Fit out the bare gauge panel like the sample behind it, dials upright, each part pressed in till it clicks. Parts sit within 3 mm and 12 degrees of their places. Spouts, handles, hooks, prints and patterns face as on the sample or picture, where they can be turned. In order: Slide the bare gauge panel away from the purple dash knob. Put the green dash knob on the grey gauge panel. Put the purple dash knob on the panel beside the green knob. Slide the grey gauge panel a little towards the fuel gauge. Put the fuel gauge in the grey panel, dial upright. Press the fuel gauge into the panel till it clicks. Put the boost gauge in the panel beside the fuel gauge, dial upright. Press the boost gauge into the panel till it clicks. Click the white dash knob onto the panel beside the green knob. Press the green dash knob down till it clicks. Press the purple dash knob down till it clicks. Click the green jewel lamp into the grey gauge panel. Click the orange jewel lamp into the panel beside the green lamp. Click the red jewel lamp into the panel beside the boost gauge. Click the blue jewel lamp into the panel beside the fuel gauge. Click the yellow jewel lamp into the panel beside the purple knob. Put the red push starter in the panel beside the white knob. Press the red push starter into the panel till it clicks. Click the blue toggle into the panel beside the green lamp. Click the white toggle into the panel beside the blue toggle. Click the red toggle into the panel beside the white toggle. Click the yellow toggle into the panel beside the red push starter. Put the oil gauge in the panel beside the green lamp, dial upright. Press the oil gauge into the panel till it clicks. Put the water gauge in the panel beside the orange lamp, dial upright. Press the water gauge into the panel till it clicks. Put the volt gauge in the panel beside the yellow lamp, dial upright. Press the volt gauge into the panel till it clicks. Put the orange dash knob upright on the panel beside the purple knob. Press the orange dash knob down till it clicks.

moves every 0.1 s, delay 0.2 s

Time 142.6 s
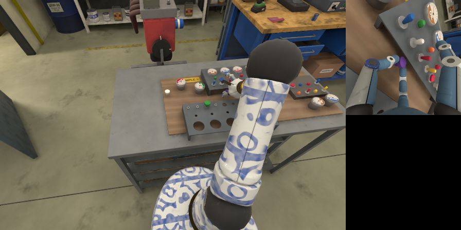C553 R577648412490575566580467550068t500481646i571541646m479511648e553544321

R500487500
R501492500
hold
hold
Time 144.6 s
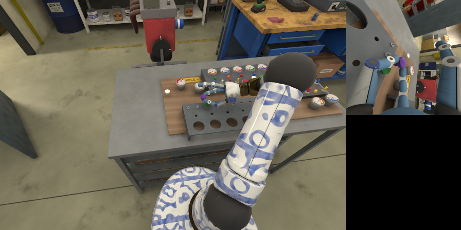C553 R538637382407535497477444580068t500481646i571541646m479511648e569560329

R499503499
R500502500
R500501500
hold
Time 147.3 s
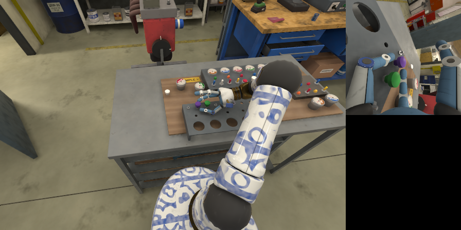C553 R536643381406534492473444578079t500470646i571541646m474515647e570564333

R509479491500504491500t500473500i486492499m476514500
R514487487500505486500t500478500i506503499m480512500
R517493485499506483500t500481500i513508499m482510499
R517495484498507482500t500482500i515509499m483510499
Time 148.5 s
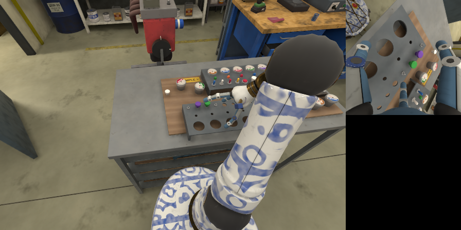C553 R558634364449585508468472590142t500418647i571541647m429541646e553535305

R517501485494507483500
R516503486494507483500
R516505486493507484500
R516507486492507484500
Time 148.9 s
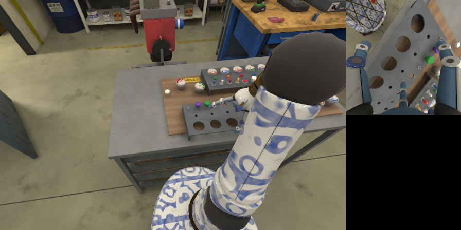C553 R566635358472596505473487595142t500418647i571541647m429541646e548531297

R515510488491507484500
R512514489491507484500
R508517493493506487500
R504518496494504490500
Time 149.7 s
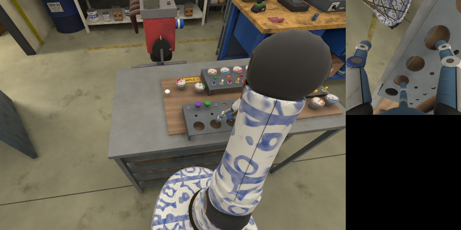C553 R573645352501600491485509599142t500418647i571541647m429541646e543531301

hold
R500505500
R500511501e497504509
R500513501
R499511502
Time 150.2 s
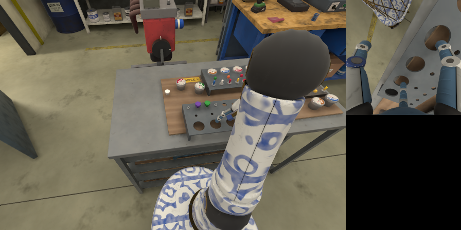C553 R573647352501600492485509599142t500418647i571541647m429541646e542532303

R499507505
R499503508
R498500510
R498500510
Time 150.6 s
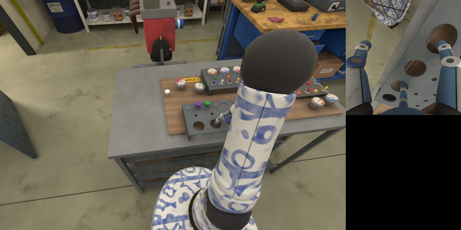C553 R573650354501600491485509599142t500418647i571541647m429541646e542534306

R498500510
R499500512
R498500514i500505499m500505500
R498500515i501507498m499506499
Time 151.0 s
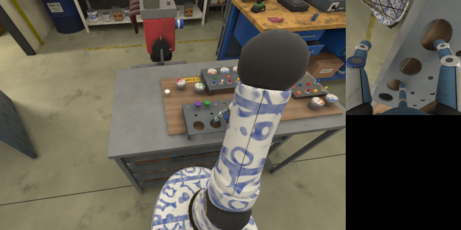C553 R572650358501600491485509599142t500418647i571534648m429535647e542535309

R498501515i502509498m500511499
R498501516i502513497m500515498
R498501517i503517497m499518497
R497501518i503521496m499521496
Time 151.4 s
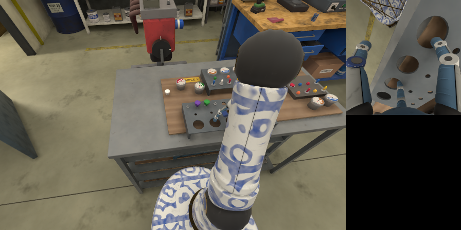C553 R572650361502600491486509599140t500418647i571526648m429527649e542536312

Ri503523495m498524495
R498502513i504525494m498526494
Ri504527493m497527493
R499501510i505527493m497528492
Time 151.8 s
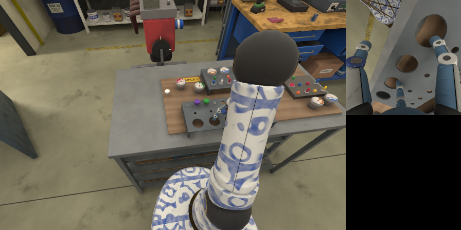C553 R572650363502600491486509599140t500418647i571527648m429528649e541537313

R499501508i505526492m497527492
R500501506i505525492m497526492
R500500505i504524491m496523491
R500500504i503522492m496521492
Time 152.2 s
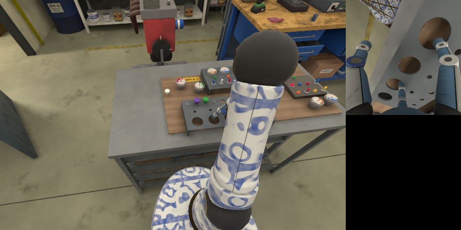C553 R572650362502600491486509599142t500418647i572539647m429540647e542537312

Ri503519492
hold
Ri502514494m498513494
Ri501513494m497510495
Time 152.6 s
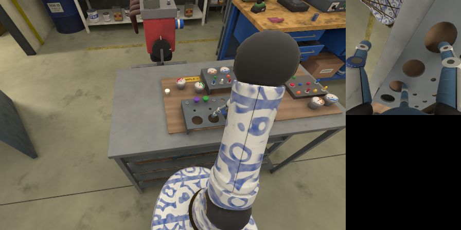C553 R572651362501600491485510598142t500418647i572548645m429548645e542537312

R500498505i501510496m497507496
Ri500508497m498505497
Ri501506498m498504498
Ri500504498m499502499
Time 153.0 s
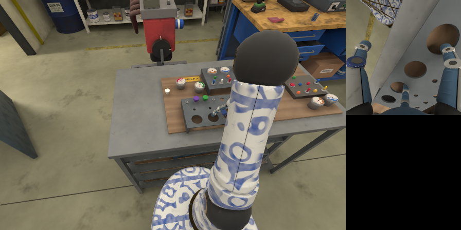C553 R572651362502600490485510598142t500418647i571552644m428551644e542537312

Ri500502499m499501500
Ri500501499m500499500
Ri500499500m500498501
Ri500499501m501497501
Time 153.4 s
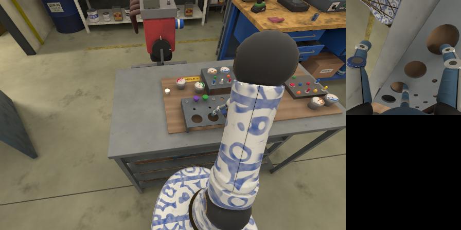C553 R572651362502600491485509598142t500418647i570551644m428550644e542537312

R500498499i500498501m501496502
R501498496i500497501m501494502
R501498495i501493502m501494502
R501499495i501493502
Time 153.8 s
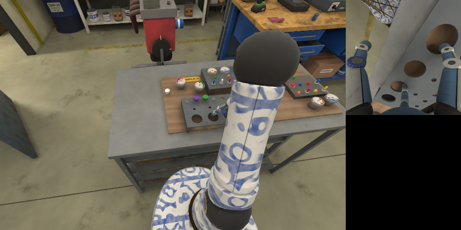C553 R572650362502600492485509599142t500418647i570549645m429546645e542536311

hold
Ri500497501m500499500
Rm500499500
hold
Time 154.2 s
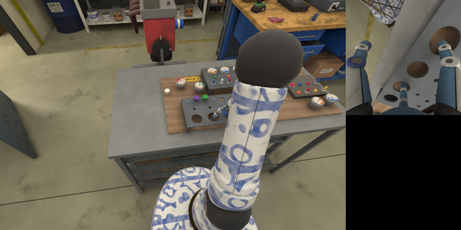C553 R572650361501600492485508599142t500418647i572541647m429541647e542536310

R500499500t500501500i498499500m501499500
R500487500500502500500t500507500i493496500m506496500
R499471501500505500500t500512500i490494500m510494500
R497457505501513500500t500511500i491495500m510494500
R494450512501521500500t500509499i491495499m509495499
R489453524501525500500t500506500i491495500m510495500
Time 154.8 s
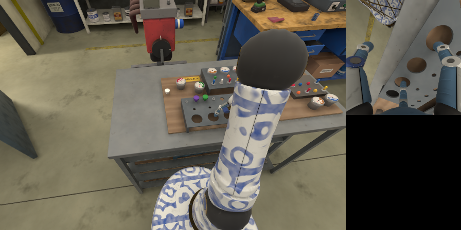C553 R572642361501600492491508599130t500427647i563537647m437536647e541533304

R484461535501526500500t500505500i491495500m510494500
R479473544500526500500t500505500i491494500m511494500
R476483549501526500500t500507500i491495500m510494500
R475492552501526499500t500508500i491495500m510494500
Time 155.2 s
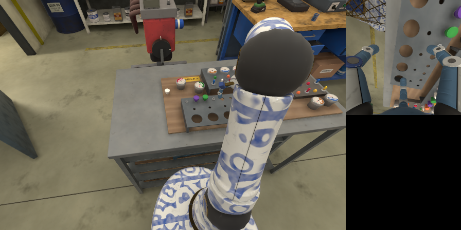C553 R565622375498600494532506595105t500436647i551530647m450529647e538534307

R475498552501526499500t500508500i490494500m510494500
R474503553502526499500t500508500i490494500m505497500
R475506553502526499500t500508500i496497500m504497500
R476513551502526499500t500508500i496497500m503498500
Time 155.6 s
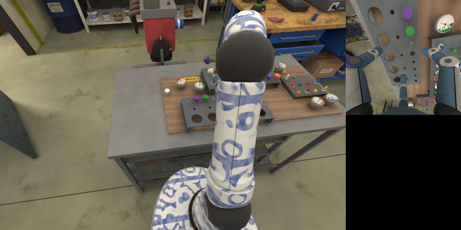C553 R554620397498600496566504575081t500446647i540523647m461523647e533544322

R477522549502526499500t500510500i497498500m503498500
R480534541501526499500t500502500i494497499m504498499
R485544532501526499500t500501500i498500500m501500500
R491547520502523499500t500501500i499500500
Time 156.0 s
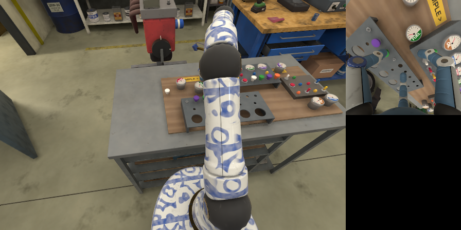C553 R544626415499600498587501549070t500455647i537521647m463521647e530562338

R496544510502518499500t500506499i496498499m504498499
R498530504501511500500t500501500i501500500m500499500
R500514501t500502500m499500500
hold
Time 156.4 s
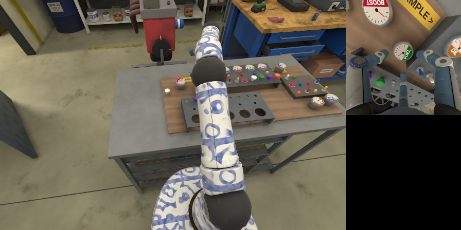C553 R541645423500600499598500520063t500458646i533519646m466519646e528571344

Rm499501500
hold
hold
R498505501
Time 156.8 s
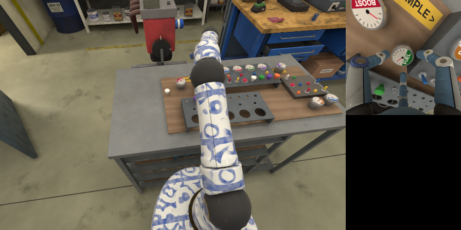C553 R541646423500600500598500519066t500459647i535520647m464520646e528571344

R497510502
R498512502
R499510500
R500506499
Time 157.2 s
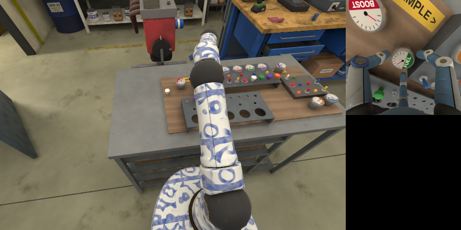C553 R540650423500600500598500520066t500459647i535520647m464520646e528573344

hold
R500500500
hold
R500500500t500503500i497499500m502499500
Rt500505500i495497500m504498500
Rt500505500
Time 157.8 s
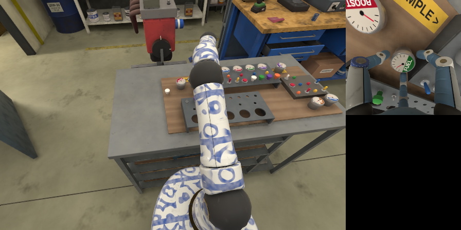C553 R540651423500600500598500520066t500459647i535520647m465520646e527573345

Rt500505500i495497500m504498500
Rt500505500i495497500m504498500
Rt500500499i495497500m504498500
Rt500505499i493496498m506496499
Rt500516495i481489492m519489493
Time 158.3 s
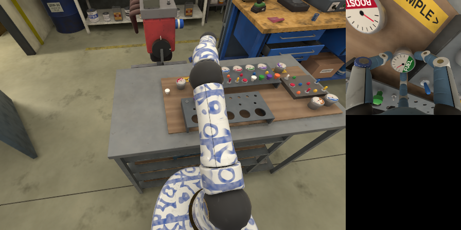C553 R540651423500600500598500520055t500464647i530517647m469518647e527573345

Rt500527490i470483484m530483485
Rt500529488i468481481m533481482
R500497500
R500484498500495500500t500527489
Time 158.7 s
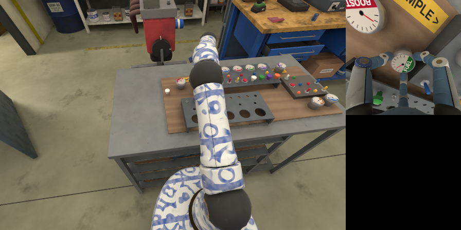C553 R540651423500600500598500520051t500466646i528517646m470517646e527573345

R501470495500488500500
R503459487501480500500i469480482
R505455477501475500500
R506461464500472500500e496456468
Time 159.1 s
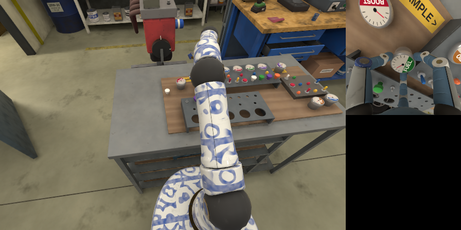C553 R541641421500600500593500536051t500466646i527517646m470517646e528566341

R507472455499472500500
R509482449499472500500
R510490446500473500500
R510496445500473500500
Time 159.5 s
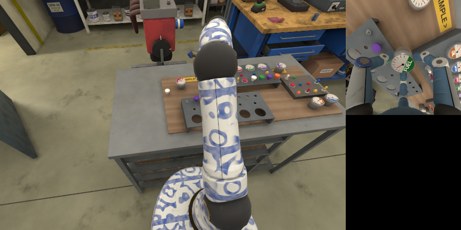C553 R544628403500600501571499570051t500466646i527517646m470517646e528547325

R509500445499472500500
R510505445499472500500
R510510447499472499500
R508518456499475499500
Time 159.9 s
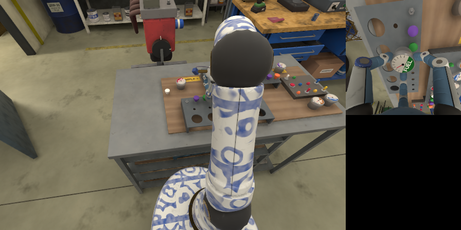C553 R549629377500600501532499595051t500466646i527517646m470517646e532534306

R506524469499479500500
R503519484499488500500
R501510494499496500500
hold
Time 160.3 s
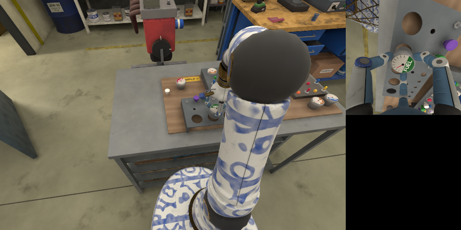C553 R551637366500600501507499600051t500466646i527517646m470517646e535530298

R500501500
Ri470479483
hold
hold
R499501504499499499500
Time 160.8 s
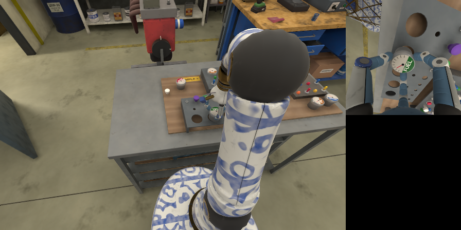C553 R551637365500600500507500600051t500466646i528516646m471517646e535531299

R498502507
R498505505
R500508502499500499500
R500513500
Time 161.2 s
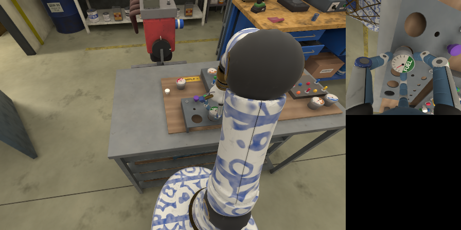C553 R551638367501600499506501600051t500466646i528516646m471517646e535532301

R500518501500500500500
R500516500
R500512500
R500506499
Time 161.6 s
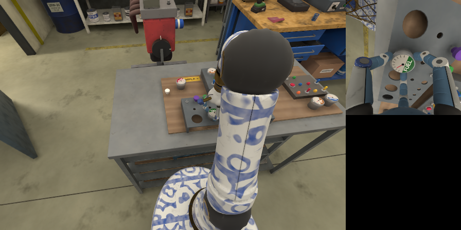C553 R551645368502600498506501600051t500466646i528516646m471517646e534534306

R500502499
hold
hold
Rt500514496i483489494m517489494
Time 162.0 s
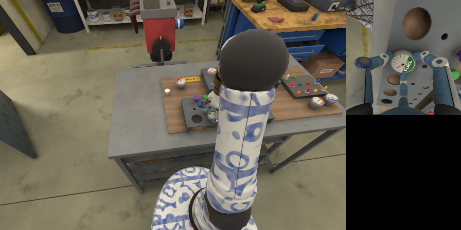C553 R551647368501600499506501600051t500466646i528516646m471517646e534534306

Rt500501500i500500501m501500500
Rt500499500i501500500m499500500
Rt500499500i501501500m499501500
Rt500498500i502501500m499501500
Rt500498499i503501500
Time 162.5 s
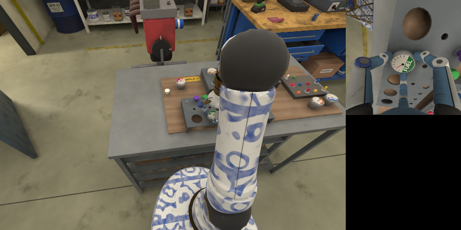C553 R551647368501600499506501600055t500464647i529517646m468519647e534534306

Rm499501499
hold
R500496500500500500500i502500500
R500489500501500501500
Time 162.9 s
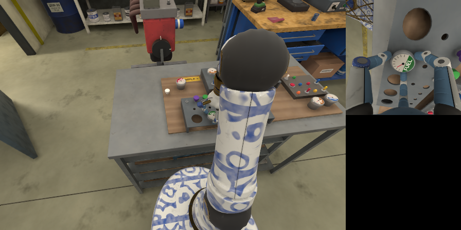C553 R551647368501600499506501600058t500462646i530518646m468519646e534534306

R500487500t500500501i503501501m500500501
R500493500501500501500
Rm499500501
Rt500499500
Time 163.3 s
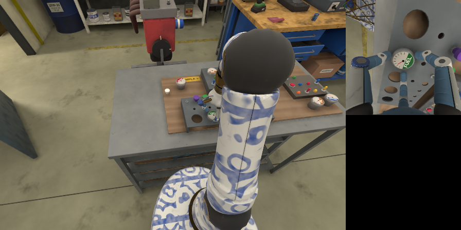C553 R551643368500600500506500600061t500462646i533518646m467520646e535533304

hold
Rt500506500i494497500m505497500
Rt500512500i490494500m510494500
Rt500512500i489494500m510494500
Rt500503499i494497498m505497498
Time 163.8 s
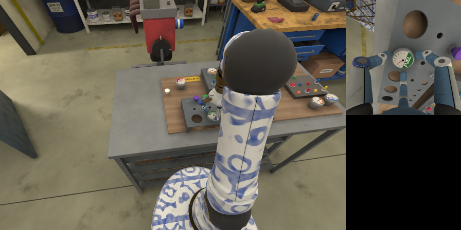C553 R551643368500600500506500600052t500467647i530517647m470518647e535533304

Rt500512496i483491493m516491494
Rt500502500i497499499m502499500
Rt500511497i487493495m512493496
Rt500496502i506503503m495503503
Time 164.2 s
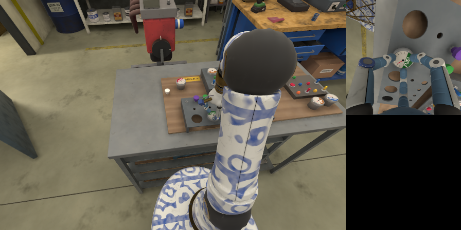C553 R551643368500600500506500600026t500477645i517510644m482511644e535533304

Ri506503503
hold
R500501500
hold
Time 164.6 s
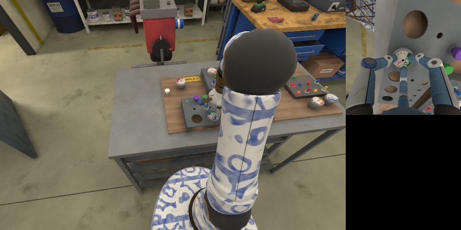C553 R551643368500600500506500600034t500474646i521512646m479513646e535533304

R500502500
R500504500
R500506500
R500508500
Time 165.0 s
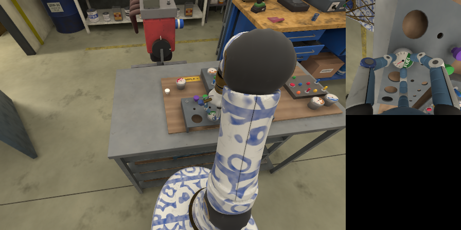C553 R551644368500600501506499600035t500474646i522512646m478513646e535533304

R500509499m499501501
hold
Rt500504499i495498499m504498499
Rt500505498i493497498m506497498
hold
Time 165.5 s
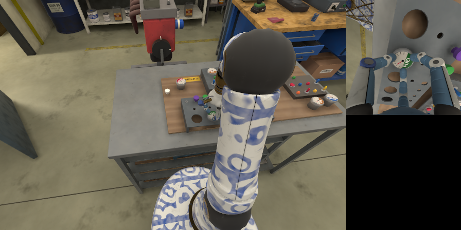C553 R551644368500600501506499600036t500474646i522512646m478512646e535533304

R500509500
R501510500m503498500
R501510501
hold
